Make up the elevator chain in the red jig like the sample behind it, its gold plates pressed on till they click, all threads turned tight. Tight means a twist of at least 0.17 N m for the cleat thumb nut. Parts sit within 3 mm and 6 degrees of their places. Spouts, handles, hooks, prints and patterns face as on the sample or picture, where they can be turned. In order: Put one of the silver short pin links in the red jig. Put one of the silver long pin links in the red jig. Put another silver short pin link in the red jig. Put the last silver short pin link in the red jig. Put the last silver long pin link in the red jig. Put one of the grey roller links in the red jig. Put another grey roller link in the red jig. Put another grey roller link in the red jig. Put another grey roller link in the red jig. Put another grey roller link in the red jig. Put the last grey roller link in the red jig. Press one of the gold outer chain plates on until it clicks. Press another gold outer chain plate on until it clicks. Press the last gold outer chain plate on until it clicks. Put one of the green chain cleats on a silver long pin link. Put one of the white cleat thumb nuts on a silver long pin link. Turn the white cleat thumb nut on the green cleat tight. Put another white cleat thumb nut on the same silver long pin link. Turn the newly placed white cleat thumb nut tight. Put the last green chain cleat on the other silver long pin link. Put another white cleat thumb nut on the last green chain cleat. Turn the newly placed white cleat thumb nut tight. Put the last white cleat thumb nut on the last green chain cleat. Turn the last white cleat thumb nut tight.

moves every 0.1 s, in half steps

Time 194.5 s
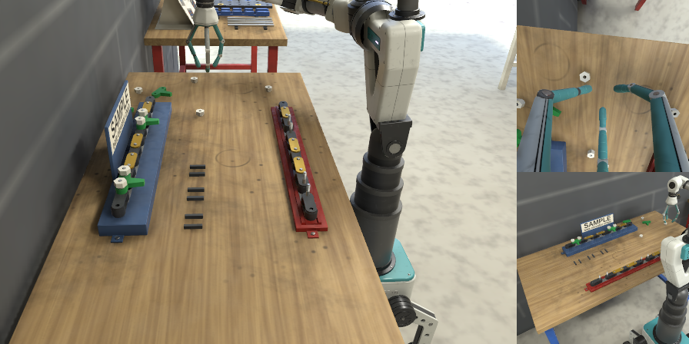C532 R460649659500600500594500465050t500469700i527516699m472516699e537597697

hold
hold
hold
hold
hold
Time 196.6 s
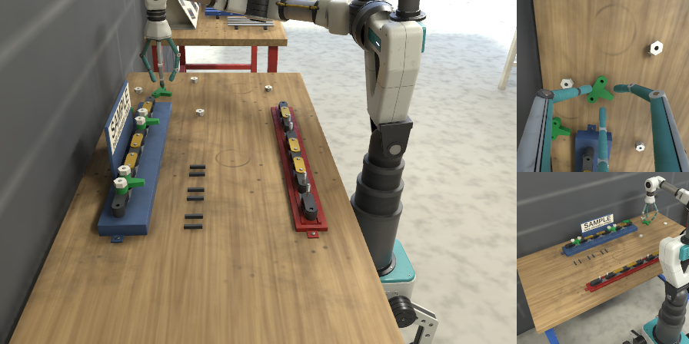C532 R424655636501600500594499465050t500469700i527516699m472515699e506598668

R494514494
R500508498
hold
hold
hold
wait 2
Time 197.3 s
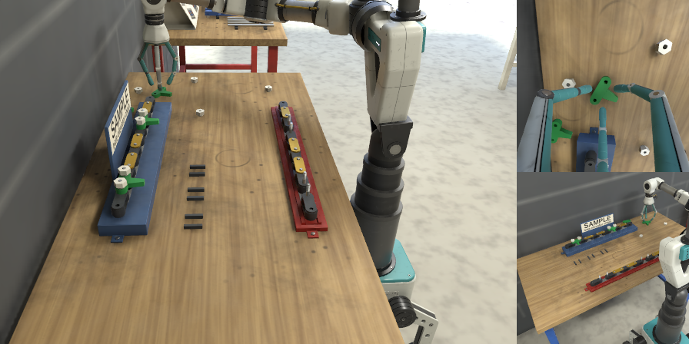C532 R422657636500600500594500465050t500469700i527516699m472515699e505599667

hold
hold
hold
R504496498
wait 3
R502506496
R502518496
R502526496
R502528496
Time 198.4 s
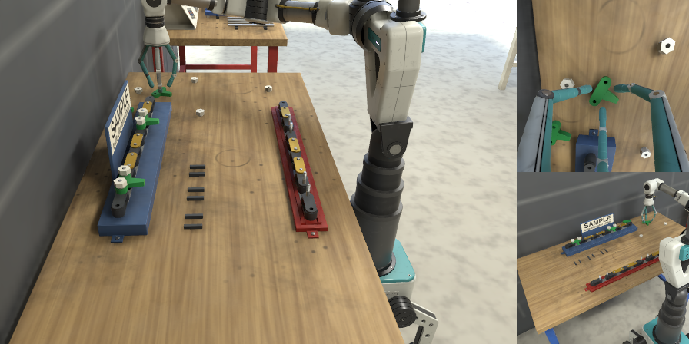C532 R423660636500600500594500465050t500469700i527516699m472515699e506600667

R502522498
R502514498
R502506498
hold
hold
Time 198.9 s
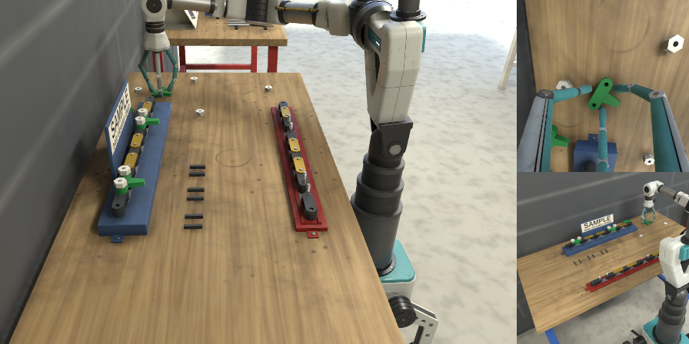C532 R422663635500600500594500465050t500469700i527516699m472515699e506602667

hold
Rt500506500i496498500m504498500
hold
Rt500506500i496498500m504498500
Rt500506500i496498500m504498500
Rt500506500i496498500m504498500
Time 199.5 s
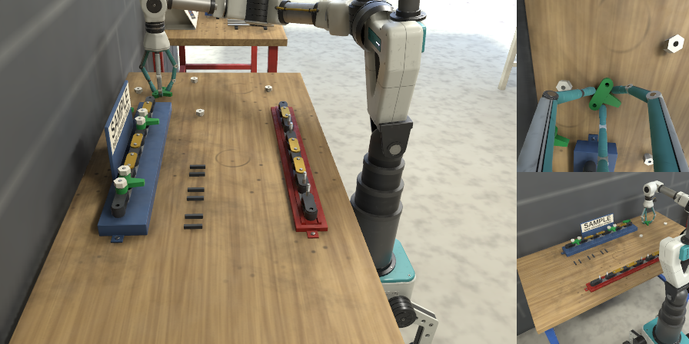C532 R422663635500600500594500465038t500476700i523513699m477513699e506602667

Rt500506500i496498500m504498500
Rt500500499i496497500m500499500
Ri496497500m499500500
Rt500506499i497497499m504497499
Rt500515496i489493496m515492495
Rt500522493i480487491m523486491
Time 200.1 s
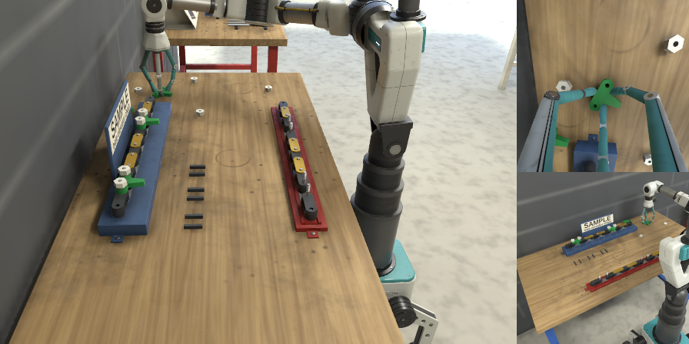C532 R422663635500600500594500465030t500480700i518512699m481512699e506602667

Rt500523492i476484490m524484490
R504492498i478483490m520483491
R504482496t500521493i480483491m519482492
R516470490500498500500
R532460476
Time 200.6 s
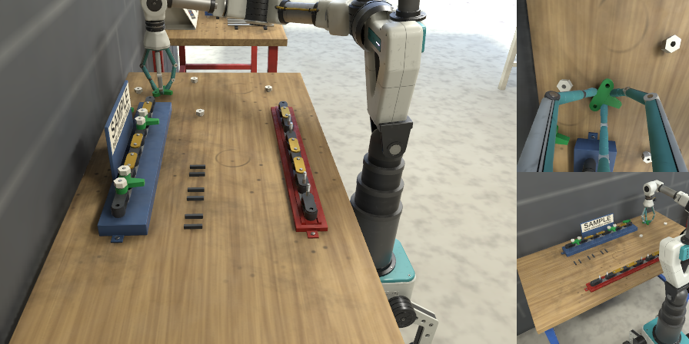C532 R423662635500600500594500465026t500481699i515512698m484512698e506601667

R558456457500494500500i481482491m519482491
R579458441500492500500
R597462429500490500500m518481491
R607470423500490498500
R611472419498488498500i482481491m518480491
